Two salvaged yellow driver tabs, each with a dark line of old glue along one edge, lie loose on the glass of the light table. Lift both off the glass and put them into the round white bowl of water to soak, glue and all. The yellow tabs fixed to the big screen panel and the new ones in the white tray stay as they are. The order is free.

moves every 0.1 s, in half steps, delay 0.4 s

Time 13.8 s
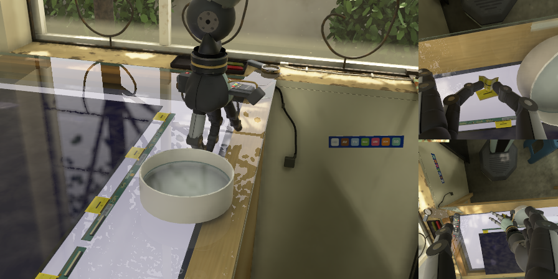C527 R545516449501600500480500402126t500425645i523574647m500574647r477574647e606451493 L501598430499600500459500409012t500516644i523401632m500486646r477401632e519500363

Lt500496500m500504500
Lt500496500m500505500
Lt500495500m500506500
hold
Lt500499500m500502500
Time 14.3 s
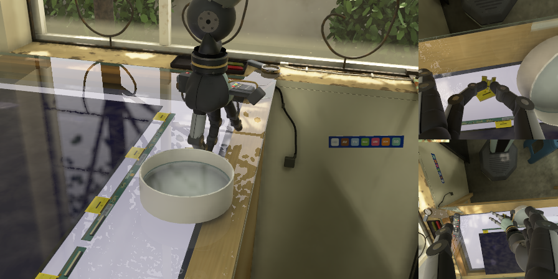C527 R545516449500600500480500402126t500425645i523574647m500574647r477574647e606451493 L501598430499600500459500409003t500512645i523401632m500491647r477401632e519500363

Lt500495498m500508497r500497497
Lt500491496i500501500m500513494r500500499
Lt500489495i500504503m500516492r500504503
Li500506504r500505504
L502502498i500504503r500504503
L502496498i500502501r500503502
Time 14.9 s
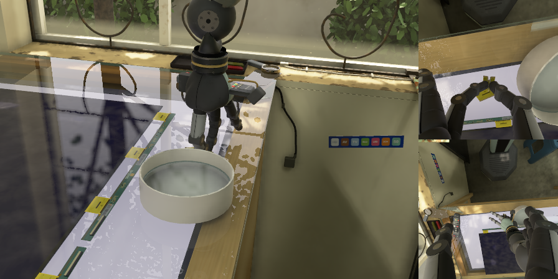C527 R545516449500600500480500402126t500425645i523574647m500574647r477574647e606451493 L501598430499600500459500409000t500510646i523402633m500494647r477402633e519500363

L503484497
L503464497502498500500i500499500
L500444490502496500500r500499499
L494424475500492500500
L490424455500490498500i500501500
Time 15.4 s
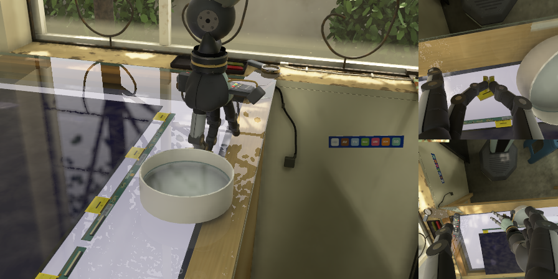C527 R545516449501600500480500402126t500425645i523574647m500574647r477574647e606451493 L501597430499600500459500409000t500510645i523413641m500494647r477412641e520499362

L484448428500490498500i500503501e496464437
L480478408500490498500i500504502e496466425
L477500405500490500500i500505503e495476423
L481510416500490500500i500506503e493494432
L488512437500492498500e493504450
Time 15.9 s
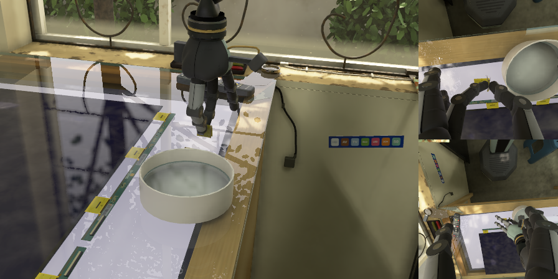C527 R545516450500600500480500402126t500425645i523574647m500574647r477574647e606451493 L499581421500600501465501406000t500510645i523413641m500494647r477415643e520490351

L493508461
L498504482i500503501
hold
L502498500
hold
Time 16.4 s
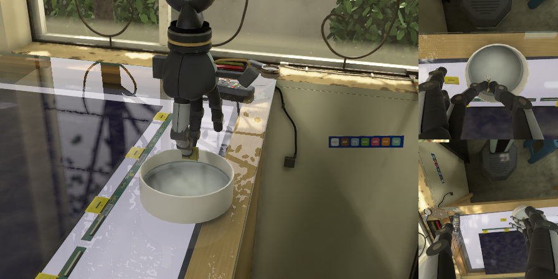C527 R545516449501600500480500402126t500425645i523574647m500574647r477574647e606451493 L494583402501600501472501404000t500510645i523420644m500494647r477416643e518487335

hold
L500516502500500502500
L501534504
L501538504498498502500
L500532502
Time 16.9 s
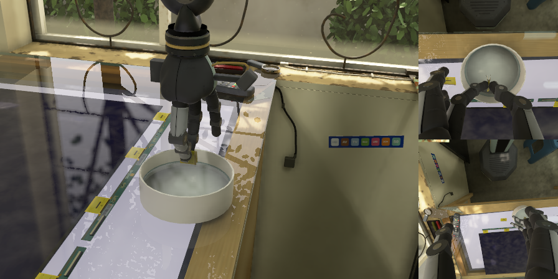C527 R545516449501600500480500402126t500425645i523574647m500574647r477574647e606451493 L494583402501600501472501404000t500510645i523423645m500494647r477416643e518487335

L502518500
hold
hold
hold
Lt500490496m500515493
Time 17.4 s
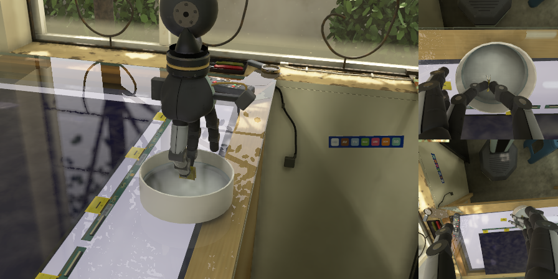C527 R545516449501600500480500402126t500425645i523574647m500574647r477574647e606451493 L494591403499600500473500404000t500510645i523423645m500494647r477416643e517491337

L502496500t500497498i500493497m500506496
Lt500510499i500483491m500490499r500489493
L502492500t500519499i500485491m500479499r500483487
L502478500t500520500i500487491m500477500
L502460508i500490492m500484500
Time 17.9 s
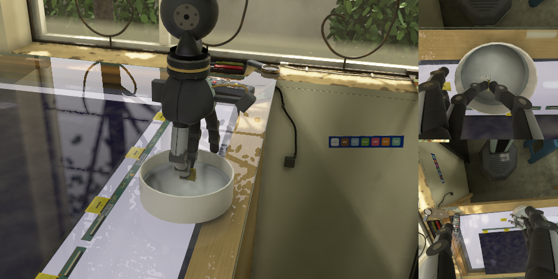C527 R545516449500600500480500402126t500425645i523574647m500574647r477574647e606451493 L494591403499600500473500404000t500510645i523421645m500494647r477416643e516492337

L502448534500498500500i500491493m500493500r500494495
L502450565i500494495r500494495
L502470590500496500500r500494495e518494590
L499494598r500496496e521508604
L500520594500496500500r500498498
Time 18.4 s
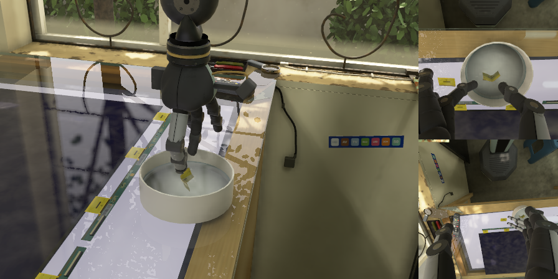C527 R545516449501600500480500402126t500425645i523574647m500574647r477574647e606451493 L494584406499600500473500404041t500530645i523401632m500471646r477403634e518488339

R502498498 L501538578
L502544547500498502500
L502538518
L500520502
L502506498
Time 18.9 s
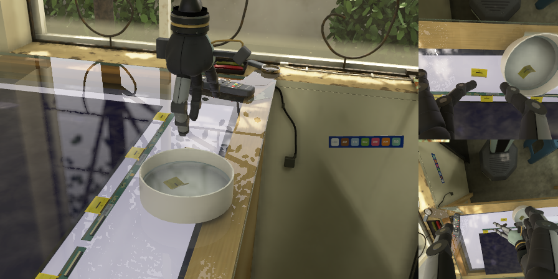C527 R545516450500600500480500402126t500425645i523574647m500574647r477574647e606451493 L494584430500600499476500403042t500531645i523398629m500471646r477398630e523492364

hold
hold
Lt500498500m500501500
L503504497t500495500m500505500
L503510497m500504500
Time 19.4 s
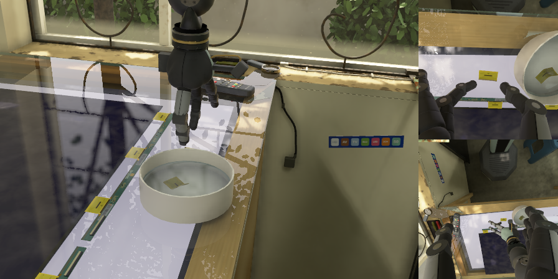C527 R545516449501600500480500402126t500425645i523574647m500574647r477574647e606451493 L494590433499600500477500403042t500531645i523398629m500471646r477398629e523496367

L505514497t500495500m500504500
L505514497502500500500t500495500m500504500
L505514497t500495500m500504500
L503514497m500504500
L502514498500502500500t500497499i500501501m500504499
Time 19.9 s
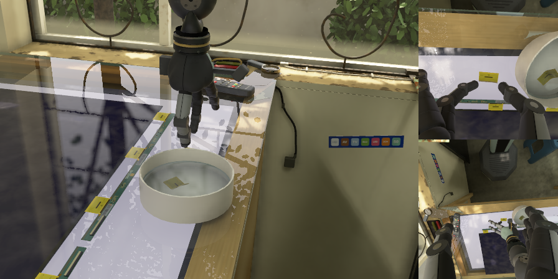C527 R545516449500600500480500402126t500425645i523574647m500574647r477574647e606451493 L494592433499600500477500403034t500526645i523398629m500475646r477398629e522497367

L502512498t500499500i500499500m500500501
L502508498500500500500m500501500
L502508498t500496499i500502502m500505498r500502502
L502506498t500500501i500501500m500501500r500499500
Lt500497499i500501500m500505499r500501501
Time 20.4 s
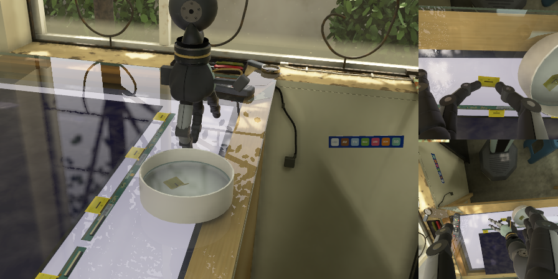C527 R545516449500600500480500402126t500425645i523574647m500574647r477574647e606451493 L494596433500600500476500403024t500522644i523397629m500480646r477398629e521500367

L503502497t500501500i500498498m500498501r500499499
L503502497t500501500i500498498
L502502498
L502502498
hold
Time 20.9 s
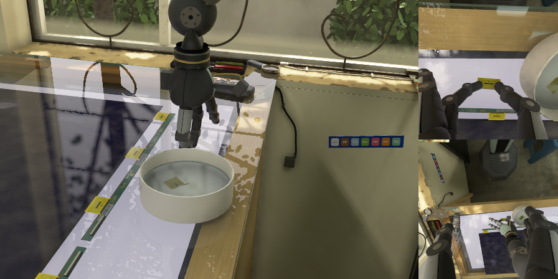C527 R545516449500600500480500402126t500425645i523574647m500574647r477574647e606451493 L494597433500600500476500403019t500520644i523401633m500483646r477399630e521500367

Li500497498
hold
Lt500501501i500496496
Li500497497
L502500498
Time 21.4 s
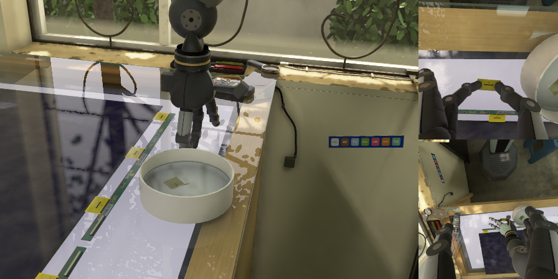C527 R545516449500600500480500402126t500425645i523574647m500574647r477574647e606451493 L495598433500600500476500403022t500521644i523402633m500481646r477399630e521501367

hold
hold
L502502498
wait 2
Lt500497500m500503500
Lt500495500m500504500
L502502498
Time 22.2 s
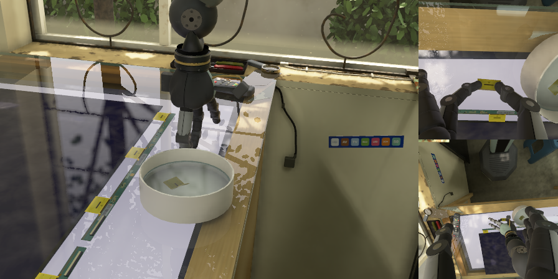C527 R545516449500600500480500402126t500425645i523574647m500574647r477574647e606451493 L495598433500600500476500403022t500521645i523398629m500481646r477399630e521501367

L502502498t500495500m500504500
Lt500496500m500504500
Lt500496500m500504500
Lt500496500m500504500
Lt500496500m500504500
Lm500504500
